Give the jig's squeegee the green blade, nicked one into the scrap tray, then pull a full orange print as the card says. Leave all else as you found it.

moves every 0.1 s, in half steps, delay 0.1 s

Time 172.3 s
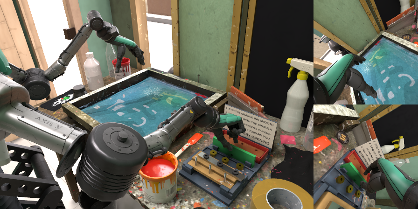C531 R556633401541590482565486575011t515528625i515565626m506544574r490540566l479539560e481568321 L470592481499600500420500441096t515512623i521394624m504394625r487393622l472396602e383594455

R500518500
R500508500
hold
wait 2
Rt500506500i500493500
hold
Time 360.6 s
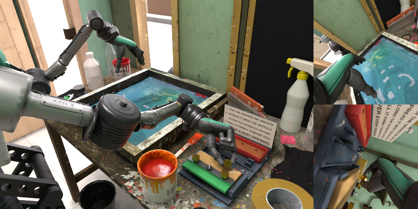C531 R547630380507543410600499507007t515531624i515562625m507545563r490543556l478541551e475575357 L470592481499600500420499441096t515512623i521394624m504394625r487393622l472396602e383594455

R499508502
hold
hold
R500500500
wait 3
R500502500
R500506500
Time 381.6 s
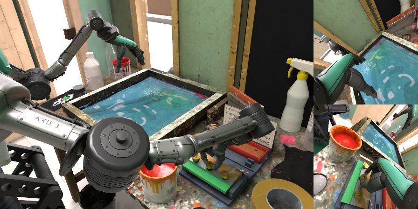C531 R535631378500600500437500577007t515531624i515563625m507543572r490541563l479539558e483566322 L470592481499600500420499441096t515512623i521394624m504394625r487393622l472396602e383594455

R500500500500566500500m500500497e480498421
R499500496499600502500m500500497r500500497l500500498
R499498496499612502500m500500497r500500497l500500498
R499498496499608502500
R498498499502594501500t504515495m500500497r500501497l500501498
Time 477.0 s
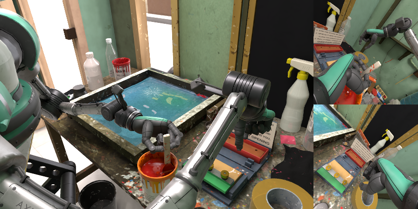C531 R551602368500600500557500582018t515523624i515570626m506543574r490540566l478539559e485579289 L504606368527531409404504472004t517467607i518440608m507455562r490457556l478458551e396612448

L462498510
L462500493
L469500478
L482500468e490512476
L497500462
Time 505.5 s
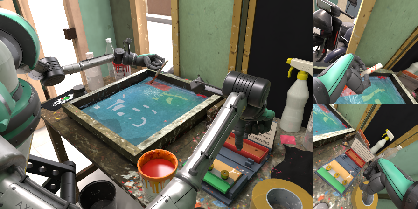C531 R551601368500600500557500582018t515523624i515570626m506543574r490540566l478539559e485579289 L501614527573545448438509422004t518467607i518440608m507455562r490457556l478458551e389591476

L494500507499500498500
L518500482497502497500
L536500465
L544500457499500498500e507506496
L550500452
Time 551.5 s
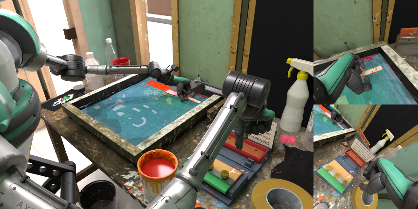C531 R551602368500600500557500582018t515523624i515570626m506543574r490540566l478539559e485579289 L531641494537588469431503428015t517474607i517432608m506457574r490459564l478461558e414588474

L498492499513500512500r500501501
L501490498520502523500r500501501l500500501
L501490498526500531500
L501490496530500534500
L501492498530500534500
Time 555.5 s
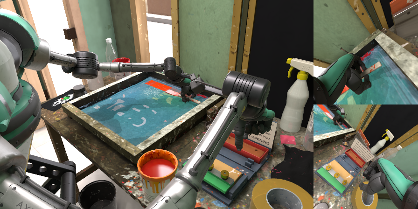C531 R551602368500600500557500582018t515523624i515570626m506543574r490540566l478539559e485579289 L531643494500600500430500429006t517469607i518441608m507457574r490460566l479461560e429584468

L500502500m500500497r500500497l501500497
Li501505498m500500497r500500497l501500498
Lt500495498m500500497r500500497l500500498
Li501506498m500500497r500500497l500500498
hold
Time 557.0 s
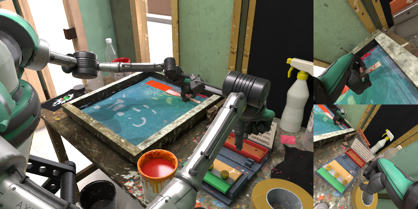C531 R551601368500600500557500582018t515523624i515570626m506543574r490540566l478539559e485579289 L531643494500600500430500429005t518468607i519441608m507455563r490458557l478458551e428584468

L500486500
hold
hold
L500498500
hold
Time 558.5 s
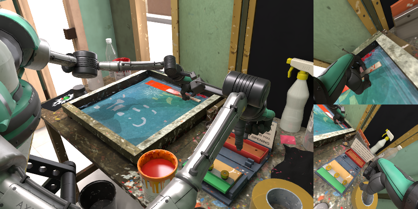C531 R551602368500600500557500582018t515523624i515570626m506543574r490540566l478539559e485579289 L531641494500600500430500429005t518468607i519441608m507455563r490457556l478458551e428583469

Ll500500499
hold
hold
L500492500
L501482498
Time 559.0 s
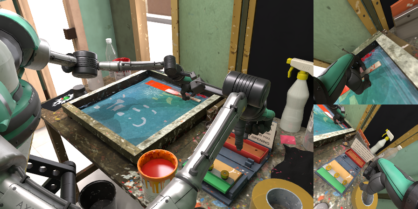C531 R551602368500600500557500582018t515523624i515570626m506543574r490540566l478539559e485579289 L531641494500600500430500429005t518468607i518441608m507455563r490457556l478459551e428583469

L506464495496498493500
L511452493490498485500
L519440487481498473500
L527432481473498465500
L532428476467496457500
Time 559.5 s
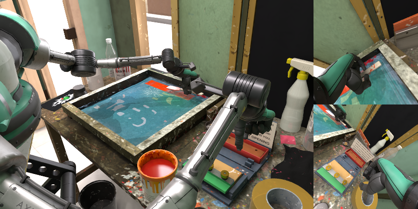C531 R551602368500600500557500582018t515523624i515570626m506543574r490540566l478539559e485579289 L533631492511599493431503428005t518468607i518441608m507455563r490457556l478459551e425582471

L537432473464496452500
L540442472461496449500
L540452472461496449500
L537466473466496454500e489522488
L530482477472498462500
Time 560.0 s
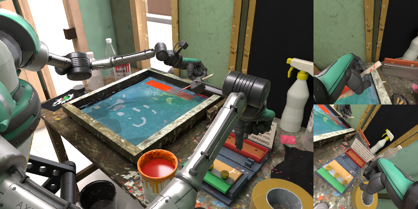C531 R551602368500600500557500582018t515523624i515570626m506543574r490540566l478539559e485579289 L545614484551579465436507424005t518468607i518441608m507455563r490457556l478459551e420586472

L519496487481498473500
L509502492491498487500
L503502497497500495500
hold
L499500502500500500500
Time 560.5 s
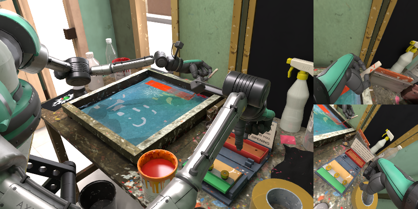C531 R551602368500600500557500582018t515523624i515570626m506543574r490540566l478539559e485579289 L550612480566561455439509422005t518468607i518441608m507455563r490457556l478459551e419590469

hold
hold
hold
hold
hold
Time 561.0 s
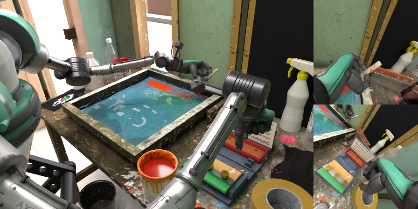C531 R551602368500600500557500582018t515523624i515570626m506543574r490540566l478539559e485579289 L550612481566561455439509422005t518468607i518441608m507455563r490457556l478459551e419590469

hold
L500506500499500498500
L499512502497500497500
L497516503497500497500
L493516508497500495500
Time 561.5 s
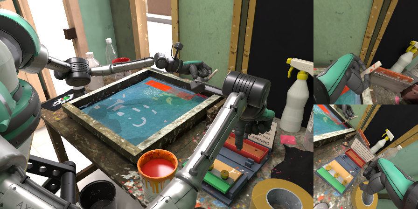C531 R551602368500600500557500582018t515523624i515570626m506543574r490540566l478539559e485579289 L550613481566560455439509422005t518468607i518441608m507455563r490457556l478459551e419590469

L484512520497500495500
L471506529497500497500
L464500535
L462500537499502498500
L462498537497502497500
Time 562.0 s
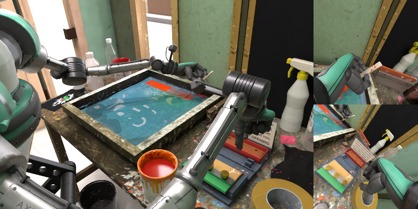C531 R551602368500600500557500582018t515523624i515570626m506543574r490540566l478539559e485579289 L545615486568556453439509421005t518468607i518441608m507455563r490457556l478459551e414590472

L463500535
L463498535499500498500
L462498537499500498500
L462500537497500497500
L463498535
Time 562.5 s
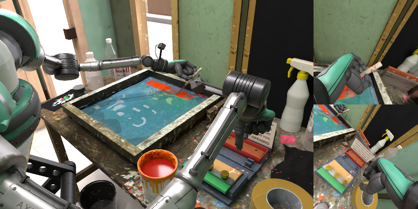C531 R551602368500600500557500582018t515523624i515570626m506543574r490540566l478539559e485579289 L535615496569554452439509421005t518468607i518441608m507455563r490457556l478459551e405587477

L463500535499502498500
L463498535499502498500
L468496530
L477490522498500499500
L498486501e496490507
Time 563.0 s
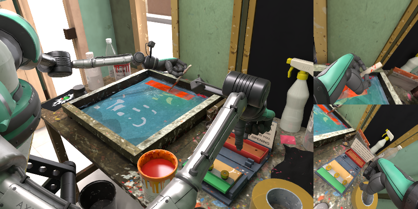C531 R551602368500600500557500582018t515523624i515570626m506543574r490540566l478539559e485579289 L526614505570552451438509422005t518468607i518441608m507455563r490457556l478459551e398585480

L521486477499500498500e512492503
L550490452
L570498433
L578500425498500499500
L577500425499500498500
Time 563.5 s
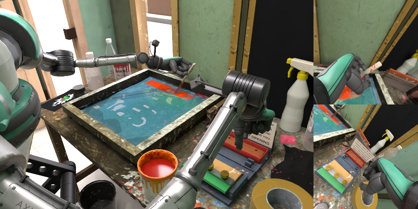C531 R551601368500600500557500582018t515523624i515570626m506543574r490540566l478539559e485579289 L534612497570551450438509422005t518468607i518441608m507455563r490457556l478459551e403585479

L571502429
L562504439
L536508465
L509514492
L485512516499500498500
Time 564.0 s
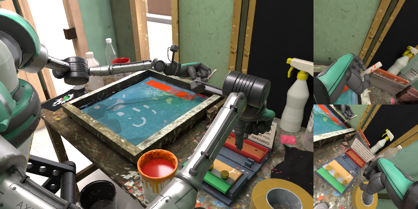C531 R551602368500600500557500582018t515523624i515570626m506543574r490540566l478539559e485579289 L550613481571550450438509422005t518468607i518441608m507455563r490457556l478459551e418590470

L471506527
L463502533499500498500
L463500535497500497500
L462500537
L462498537
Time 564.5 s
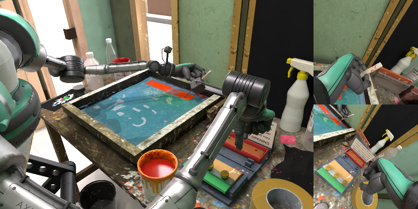C531 R551601368500600500557500582018t515523624i515570626m506543574r490540566l478539559e485579289 L544615488572548449439509422005t518468607i518441608m507455563r490457556l478459551e412588474

L463498535499500498500
L463498535497500497500
L462498537
L462498537499502498500
L462500537499502498500
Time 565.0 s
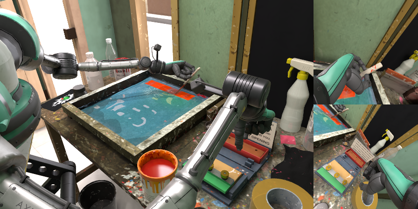C531 R551602368500600500557500582018t515523624i515570626m506543574r490540566l478539559e485579289 L534615497573546449439509421005t518468607i518441608m507455563r490457556l478459551e404587478

L463500535497500497500
L466496532
L471494527499500498500t499488494
L482488518
L494484507e493488510
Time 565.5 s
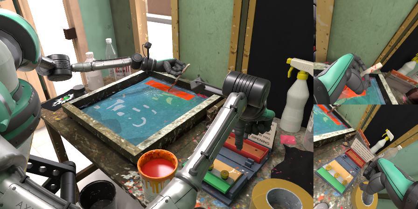C531 R551601368500600500557500582018t515523624i515570626m506543574r490540566l478539559e485579289 L525614506573543448439509421005t518468607i518441608m507455563r490457556l478459551e398588478

hold
L501494498
hold
hold
hold
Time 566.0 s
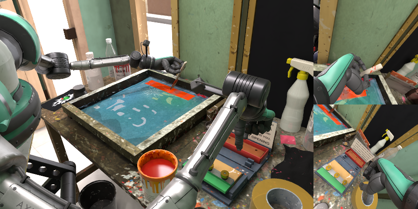C531 R551602368500600500557500582018t515523624i515570626m506543574r490540566l478539559e485579289 L524612507574543448439509421005t516467607i518441609m507455563r490457556l478459551e397586479

L516498480
L537496459
L553496441
L557496435
L547500445498500499500t503488494
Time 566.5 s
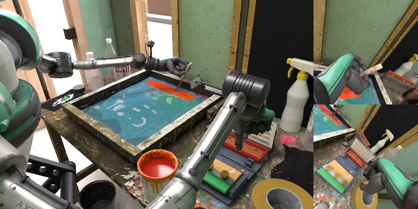C531 R551601368500600500557500582018t515523624i515570626m506543574r490540566l478539559e485579289 L530611499574543448439509421005t516467607i518441609m507455563r490457556l478459551e400586479

L532506463
L513514485
L498518499
L486514511501500498500
L480508519
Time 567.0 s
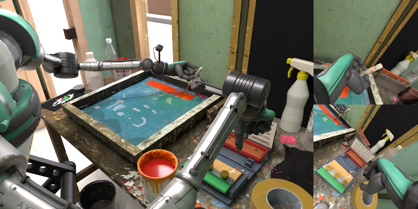C531 R551601368500600500557500582018t515523624i515570626m506543574r490540566l478539559e485579289 L538613491574542447439508421005t517467607i518441609m507455563r490457556l478459551e406586478

L474502526499500498500
L471500527497500497500
L471498527
L474496526499502498500
L482488518
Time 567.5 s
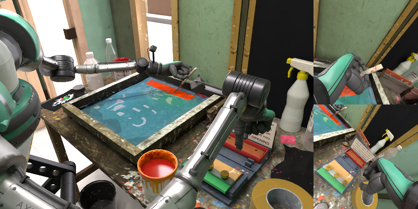C531 R551602368500600500557500582018t515523624i515570626m506543574r490540566l478539559e485579289 L531615497574540447439509421005t517467607i518441609m507455563r490457556l478459551e401589477

L494484507498500499500
L514480487
L530486469499500498500
L542494458e529490500
L544504457e534492498
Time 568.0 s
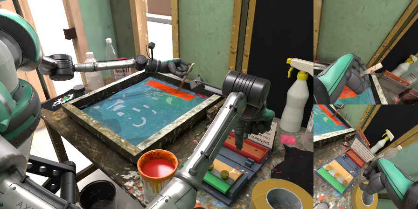C531 R551601368500600500557500582018t515523624i515570626m506543574r490540566l478539559e485579289 L532611497575539446439509422005t517467607i518441609m507455563r490457556l478459551e401588477

L526510474
L507518492
L491514508
L483510514498500499500
L477506522499500498500
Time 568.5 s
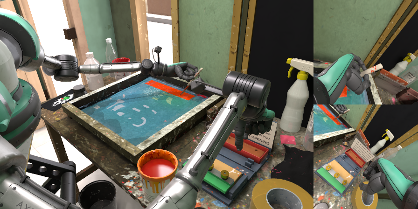C531 R551602368500600500557500582018t515523624i515570626m506543574r490540566l478539559e485579289 L537614492575538446439509422005t517467607i518441609m507455563r490457556l478459551e406589476

L474502526499500498500
L471500527499500498500
L474498526497500497500
L479494521
L485486514
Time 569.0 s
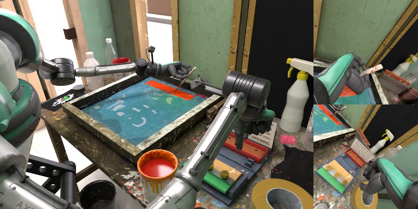C531 R551601368500600500557500582018t515523624i515570626m506543574r490540566l478539559e485579289 L531614498575536445439509421005t517467607i518441609m507455563r490457556l478459551e401592474

L491482508
L495482503
L498486499
hold
hold
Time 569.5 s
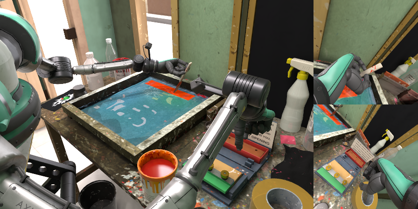C531 R551601368500600500557500582018t515523624i515570626m506543574r490540566l478539559e485579289 L528611500576535445439509421005t517467607i518441609m507455563r490457556l478459551e399590476

hold
hold
hold
L498492499
L497482495500502500500
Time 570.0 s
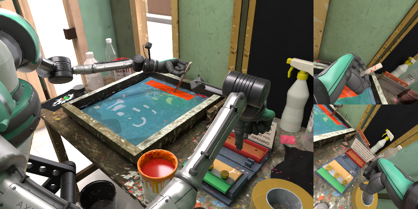C531 R551602368500600500557500582018t515523624i515570626m506543574r490540566l478539559e485579289 L528611500576535445439509421005t517467607i518441609m507455563r490457556l478459551e399590476

L495470488502504501500
L493464475506508502500
L492462456511518505500
L492464437517526507500e489468522
L493472419524536509500e499472516
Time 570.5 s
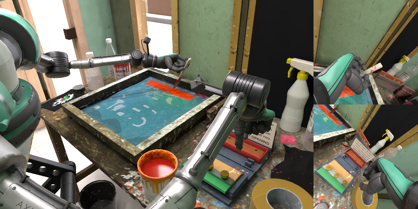C531 R551601368500600500557500582018t515523624i515570626m506543574r490540566l478539559e485579289 L527604495571539442434511426005t517467607i518441609m507455563r490457556l478459551e396585480

L493480404528544510500e511482512
L493486396532550512500e522490504
L492494393535552510500e529492502
L493496391536552506500
L491504391536554504500
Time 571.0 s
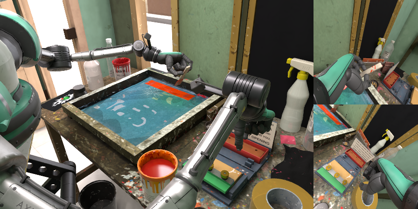C531 R551601368500600500557500582018t515523624i515570626m506543574r490540566l478539559e485579289 L524600469541561433410518461005t517467607i518441609m507455563r490457556l478459551e399580483

L489510390538554505500
L486516392539554503500
L486524394539552501500
L484530393539552501500
L483534395540552499500
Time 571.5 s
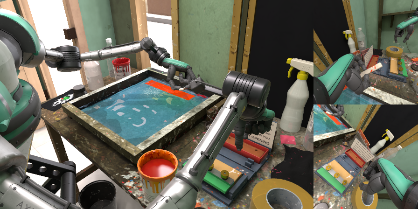C531 R551602368500600500557500582018t515523624i515570626m506543574r490540566l478539559e485579289 L520605441509584446403519514005t517467607i518441609m507455563r490457556l478459551e410580480

L482540399540552499500
L482546405538550499500e554500472
L484552414534544498500
L488558434528536498500
L489562451520526497500
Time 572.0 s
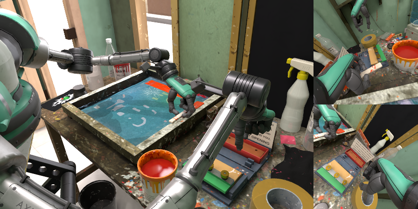C531 R551601368500600500557500582018t515523624i515570626m506543574r490540566l478539559e485579289 L516617417492597479420506560005t517467607i518441609m507455563r490457556l478459551e424581473

L493558473511514497500
L497552489504506499500
L499538498
L499526498
L500512500
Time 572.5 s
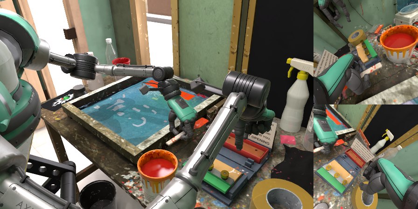C531 R551602368500600500557500582018t515523624i515570626m506543574r490540566l478539559e485579289 L514631410490599490429500570005t517467607i518441609m507455563r490457556l478459551e427585468

hold
hold
hold
hold
hold
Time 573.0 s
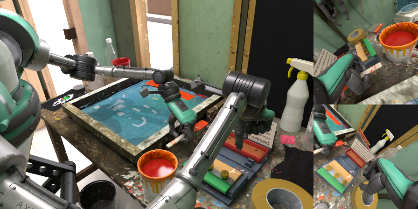C531 R551602368500600500557500582018t515523624i515570626m506543574r490540566l478539559e485579289 L514633410490599490429500570005t517467607i518441609m507455563r490457556l478459551e427586468

hold
hold
L500510500
L500522500502500499500
L498536501
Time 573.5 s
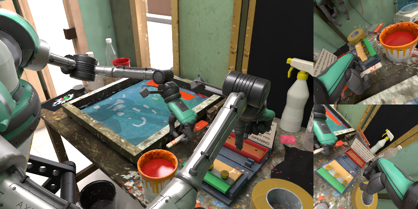C531 R551601368500600500557500582018t515523624i515570626m506543574r490540566l478539559e485579289 L514633410490599490429500570005t517467607i518441609m507455563r490457556l478459551e427586468

L499542504
L499540502502500501500
L499528502502500499500
L500514500
hold
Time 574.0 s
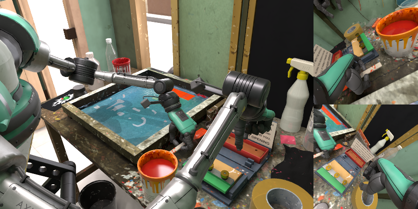C531 R551602368500600500557500582018t515523624i515570626m506543574r490540566l478539559e485579289 L514643411491599492429499570005t517467607i518441609m507455563r490457556l478459551e426589466

hold
hold
L498500499
L498504499
L500508500
